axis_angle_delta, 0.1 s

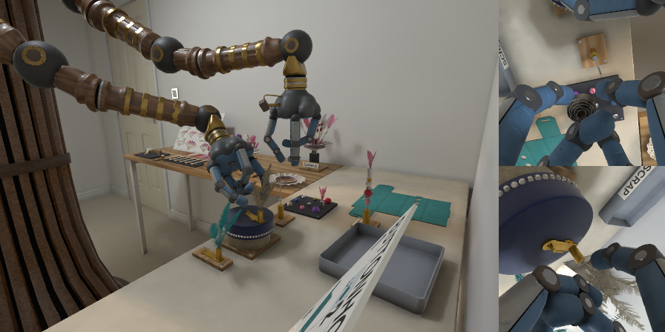R 841 146 127, 71 -34 -61, 56 -26 79, 0, tips 0 17 152, 27 0 179, 0 -24 111, -27 0 179. L 880 316 196, 0 0 -100, -92 -39 0, 0, tips 0 35 179, 24 -2 181, 0 24 133, -24 0 182. Base. Camera 1144 -373 356, -50 83 -25, 86 51 -3

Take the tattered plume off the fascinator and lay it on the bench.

right position: 1.2 -0.5 -1.2; rotation: 0.72 0.63 0.29 0.2; thumb: 0.0 0.2 -0.2; index: 0.0 0.0 -0.1; middle: 0.0 -0.1 0.2; ring: 0.0 0.0 0.0
left position: 0.0 0.0 -0.1; thumb: 0.0 0.0 0.0; index: -1.5 0.0 -0.7; middle: 0.0 0.0 0.0; ring: 1.4 0.0 -0.7
base: 0.0 0.0 0.0
